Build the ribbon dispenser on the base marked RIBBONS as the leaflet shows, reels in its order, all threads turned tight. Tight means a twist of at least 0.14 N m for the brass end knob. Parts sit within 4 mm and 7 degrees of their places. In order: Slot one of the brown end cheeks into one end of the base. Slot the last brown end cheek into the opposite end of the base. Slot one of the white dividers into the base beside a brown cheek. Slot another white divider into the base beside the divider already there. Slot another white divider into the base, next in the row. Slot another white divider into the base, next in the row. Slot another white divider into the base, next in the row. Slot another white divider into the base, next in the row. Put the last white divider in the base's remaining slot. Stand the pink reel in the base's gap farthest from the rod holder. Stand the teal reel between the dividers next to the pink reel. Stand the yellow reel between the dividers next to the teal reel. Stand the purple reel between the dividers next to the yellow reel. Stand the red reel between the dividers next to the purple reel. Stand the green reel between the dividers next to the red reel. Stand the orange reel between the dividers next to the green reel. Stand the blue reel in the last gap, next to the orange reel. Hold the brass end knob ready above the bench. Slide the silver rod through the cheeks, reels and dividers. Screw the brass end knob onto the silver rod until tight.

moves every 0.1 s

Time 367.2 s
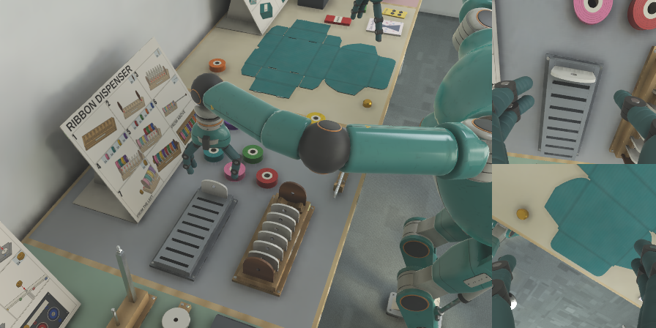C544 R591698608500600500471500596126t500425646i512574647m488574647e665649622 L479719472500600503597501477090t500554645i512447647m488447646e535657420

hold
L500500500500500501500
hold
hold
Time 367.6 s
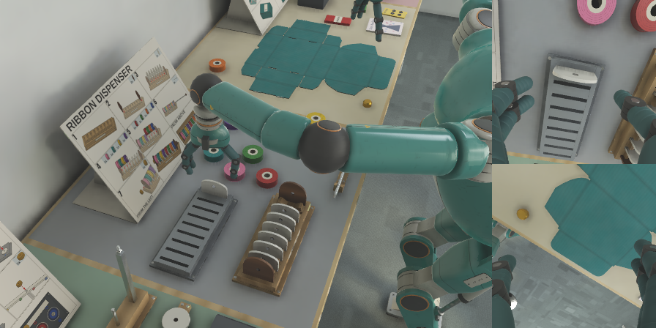C544 R591698608500600500471500596126t500425646i512574647m488574647e665649622 L479719472499600503598502478090t500554645i512447647m488447646e535657420

L500509500
L499519500
L500525500
L500526500
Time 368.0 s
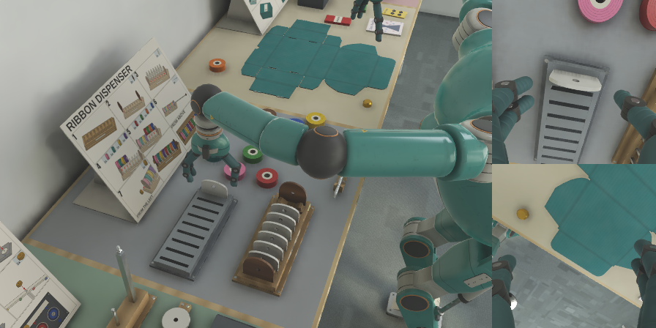C544 R591698608500600500471500596126t500425646i512574647m488574647e665649622 L479727472499600502597501478090t500554645i512447647m488447646e534660420

L500523500
L500517500
L500509500
hold
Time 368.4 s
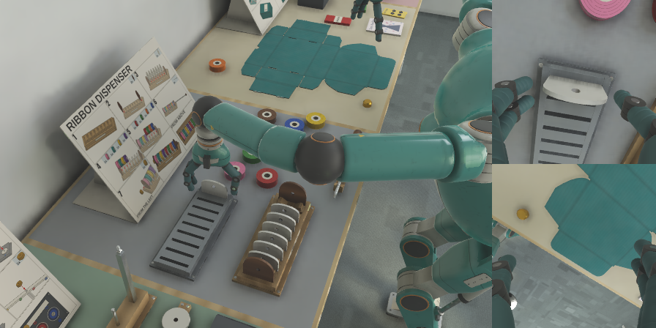C544 R591698608500600500471500596126t500425646i512574647m488574647e665649622 L479733472499600503598502478090t500554645i512447647m488447646e534664420

hold
hold
Lt500488500i500517500
hold
hold
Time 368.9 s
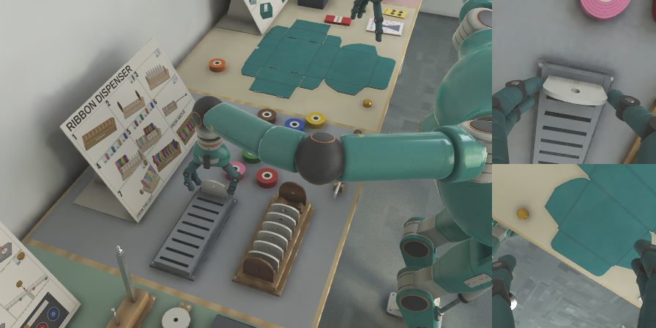C544 R591698608500600500471500596126t500425646i512574647m488574647e665649622 L479733472499600503597502478074t500544646i512460647m488447646e534664420

hold
Lt500494499i500506499
Lt500490498i500509499
Lt500488498i500512499
Lt500487498i500515498
Lt500488499i500518498
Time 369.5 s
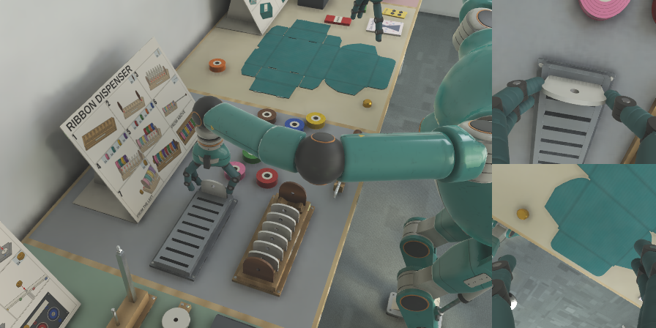C544 R591698608500600500471500596126t500425646i512574647m488574647e665649622 L479733472499600503597502478071t500541645i512460647m488447646e534664420

Lt500488500i500521497
hold
hold
L500487500
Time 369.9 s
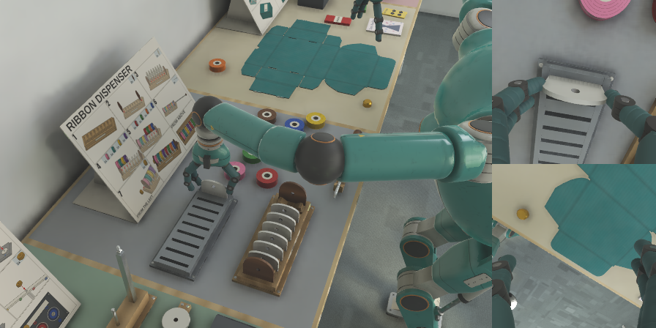C544 R591698608500600500471500596126t500425646i512574647m488574647e665649622 L479733472499600503598502478071t500542646i512461647m488447646e534664420

L500473500e502484500
L500458500e503478500
L504452499e505478496
Re501500500 L518457495e508477485
